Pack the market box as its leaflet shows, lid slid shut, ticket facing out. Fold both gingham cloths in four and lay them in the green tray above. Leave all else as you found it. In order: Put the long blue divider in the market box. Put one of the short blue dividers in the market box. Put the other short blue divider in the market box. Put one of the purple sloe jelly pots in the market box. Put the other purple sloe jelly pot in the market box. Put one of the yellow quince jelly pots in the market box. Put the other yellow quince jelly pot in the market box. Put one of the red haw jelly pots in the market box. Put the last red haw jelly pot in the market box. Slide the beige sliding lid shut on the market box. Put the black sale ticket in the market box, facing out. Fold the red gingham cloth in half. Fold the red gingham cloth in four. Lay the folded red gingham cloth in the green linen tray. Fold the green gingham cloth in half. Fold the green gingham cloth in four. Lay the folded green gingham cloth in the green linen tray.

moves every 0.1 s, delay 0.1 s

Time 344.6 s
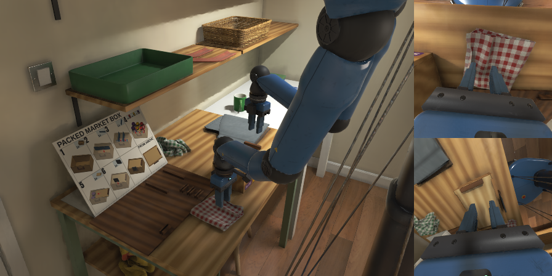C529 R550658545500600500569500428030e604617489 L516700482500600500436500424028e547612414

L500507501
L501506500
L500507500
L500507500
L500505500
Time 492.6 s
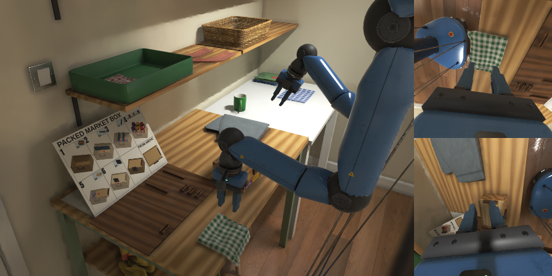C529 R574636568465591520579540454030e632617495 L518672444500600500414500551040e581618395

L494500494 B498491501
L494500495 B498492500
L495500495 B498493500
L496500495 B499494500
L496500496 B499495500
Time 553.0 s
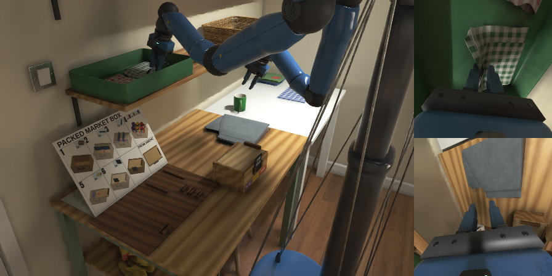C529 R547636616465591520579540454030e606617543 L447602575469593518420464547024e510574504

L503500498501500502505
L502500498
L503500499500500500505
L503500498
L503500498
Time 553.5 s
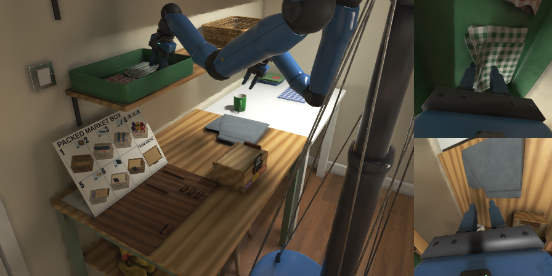C529 R547636616465591520579540454030e606617543 L448602574467592520421461547034e512577503

L503499498499500499500
L504499498
L505499497499500498500
L505500497499500497500
L504499497499500498500
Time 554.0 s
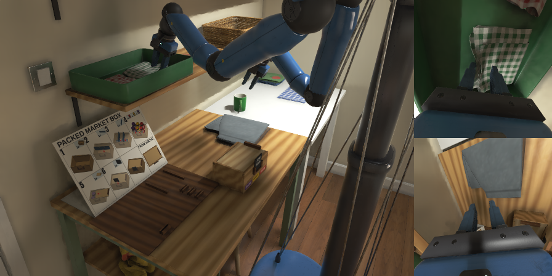C529 R547636616465591520579540454030e606617543 L450602573469593518420464547034e512578503

L505499496498500498504
L506500497498500497500
L505499497498500497500
L505499497498500497497
L505500497499500497500
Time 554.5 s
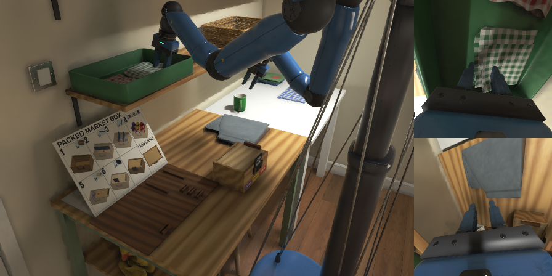C529 R547636616465591520579540454030e606617543 L453602571473595515418469548038e512578503

L504500498499500498500
L502500498499500499500
hold
hold
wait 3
L501497500
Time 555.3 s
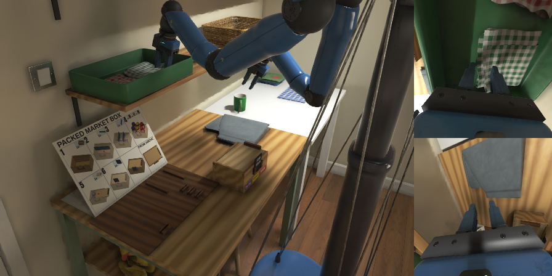C529 R547636616465591520579540454030e606617543 L454602570476596514417472549035e512577503

L502494499501500501500
L503489498502500503500
L504486497502500504505
L504482497503500505500
L504481495504500507500
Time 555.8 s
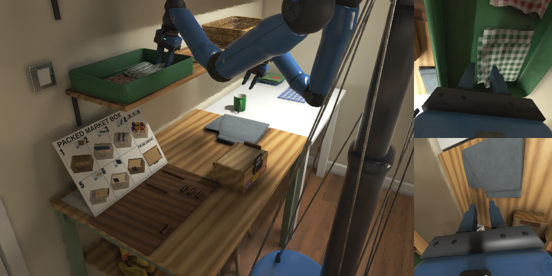C529 R547636616465591520579540454030e606617543 L455597570472594517419467548035e513579503

L505481493505500508500
L506480492505500509503
L507480490506500510500
L508480487506500510505
L508482484506500510500
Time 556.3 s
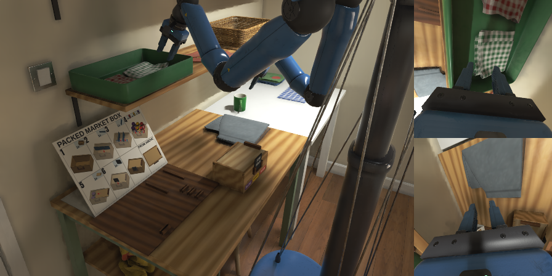C529 R547636616465592520579540454030e606617543 L459586565456586526426449544048e518586499

L508484483505500509500
L508486482505500508500
L507488483504500507500
L505491488503499506500
L504494493502500504505
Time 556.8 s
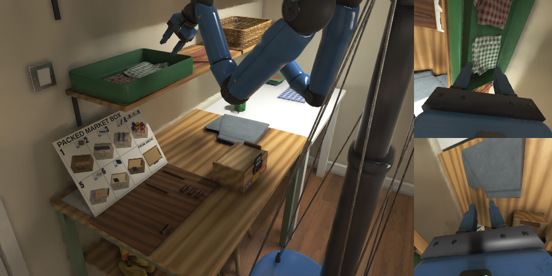C529 R547636616465591520579540454030e606617543 L463577556443575534436434538048e524594493

L502498496
hold
hold
L500500500500499500505
L500499500500500500505
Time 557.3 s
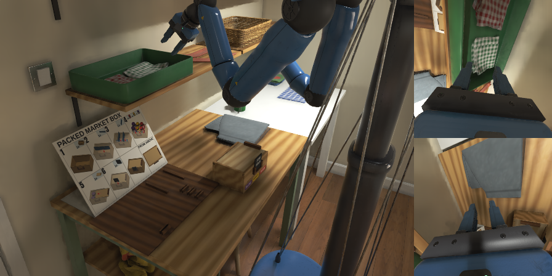C529 R547636616465591520579540454030e606617543 L464577554441573535437432537049e525596492

L500499500500500500497
hold
L501500500
hold
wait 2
L499501503499500499487
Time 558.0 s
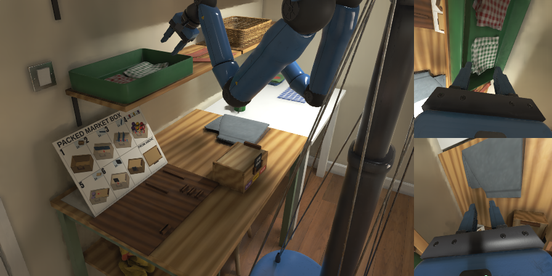C529 R547636616465591520579540454030e606617543 L464577554441573534437432537050e525596492

L497503508498500497474
L496506514497500495500
L494508519496500493463
L493509523495500492500
L493510524495500491488
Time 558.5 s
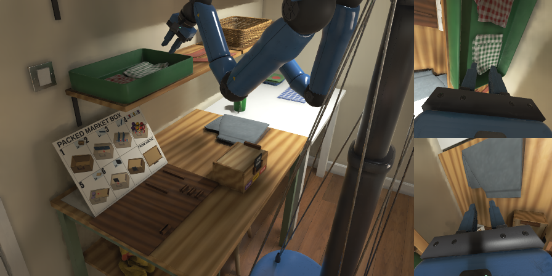C529 R547636616465591520579540454030e606617543 L462579560447579531432438540022e522591496

L493510523495500491500
L493510522496501492500
L494510520496501492500
L495511519496500492496
L495511519496500493500
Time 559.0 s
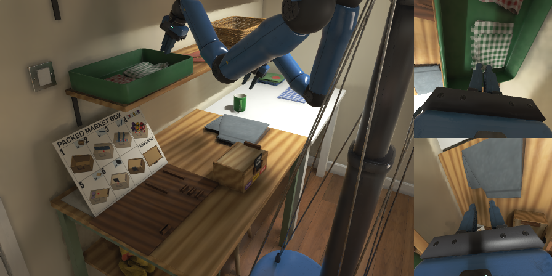C529 R547636616465591520579540454030e606617543 L458585573461589523423455545010e516579505

L495511518496500494500
L497511515497500494500
L498511513497500494500
L498511510498500496500
L499510507499500497500
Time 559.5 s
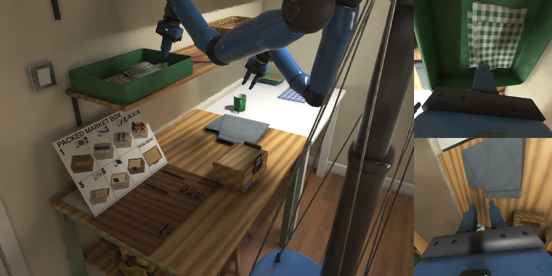C529 R547636616465591520579540454030e606617543 L455592582473595516418469548001e512566511

L501509504499500498500
L501508502
L502508502
L502507502
L501506502
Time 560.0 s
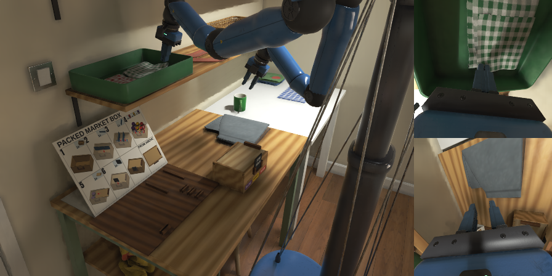C529 R547636616465591520579540454030e606617543 L455597585476596514417472549001e511563512

L501506502
L501506501500500499500
L501505501
L500505501
L501505501
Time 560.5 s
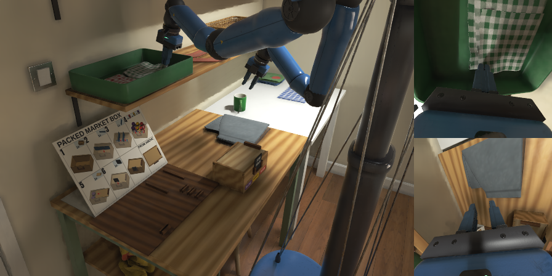C529 R547636616465591520579540454030e606617543 L456601586476596514417473549001e512564512

L501504500
L501503500
hold
hold
L500497500
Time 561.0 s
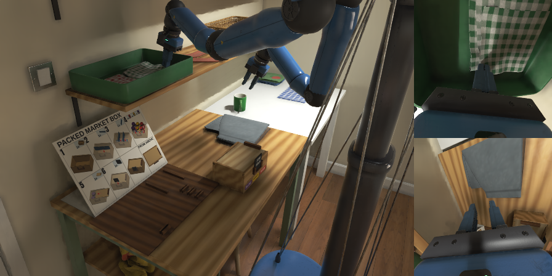C529 R547636616465591520579540454030e606617543 L456603586476596514417473549001e512564512

L500494500500500500505
L500491499
L501488498500500501506
L501486497501500502500
L502484495502500503504
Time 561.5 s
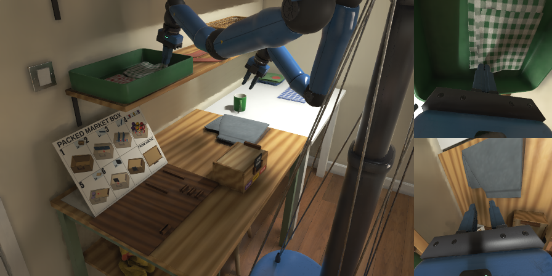C529 R547636616465591520579540454030e606617543 L456599586476596514417472549004e512564512

L502483492502500504500
L502484491502500504500
L502488493502500503500
L502492496
L500496498500500501500
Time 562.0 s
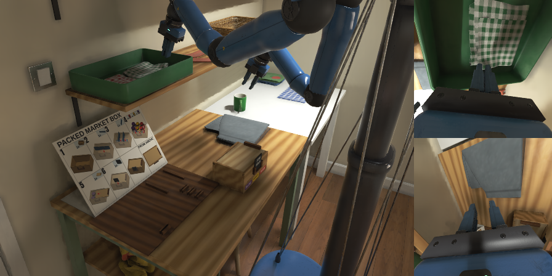C529 R547636616465591520579540454030e606617543 L457591582470594518419465547007e514569510

hold
hold
hold
R500500500500500500507 L502497498501500501503
R500500500500500500514 L504494495502500503506
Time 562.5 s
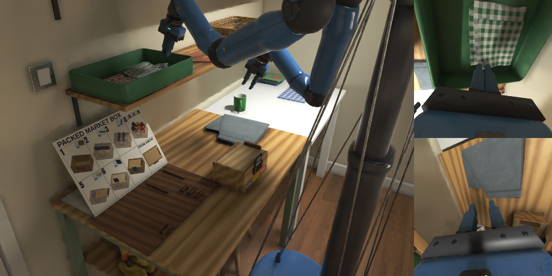C529 R547636616465591520579540454030e606617543 L457590582469593518420464547007e514570510

L507491491503500505500
R501499499500500500522 L509488488504500507518
L511486485505500509500
R500499499500500500508 L512485483506500509523
L513485482506500510500
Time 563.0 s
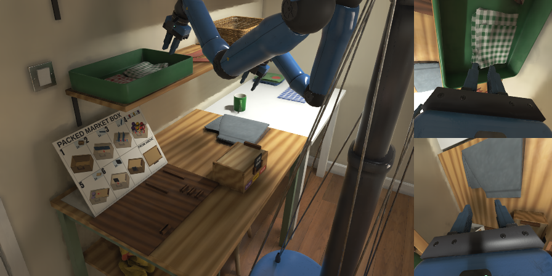C529 R547636616465592520579540454052e606617543 L461585576459588524424452545025e519579506

R500500500500500500507 L514486480506500511517
L515487479506500512500
R500500500500500500507 L517487479507500512514
L518489478507500511500
R501499500500500500507 L520492478506500510513
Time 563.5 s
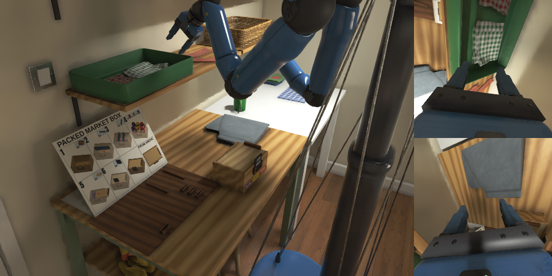C529 R547636616465592520579540454073e606617544 L470577565441573535437432537069e528593497

L521494478505499509500
R500500500500500500507 L522496478505499509509
L522497478505500509500
R500499500500500500503 L520497479505500508500
R500499499 L516497483503500506500
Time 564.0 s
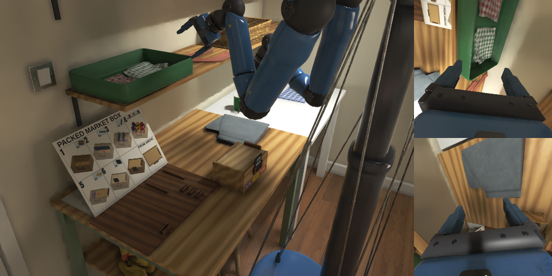C529 R547636616465592520579540454087e606617544 L482574553429557542451418529090e540605485

L512498488502500504500
L506500494501500503500
L502500498
hold
hold
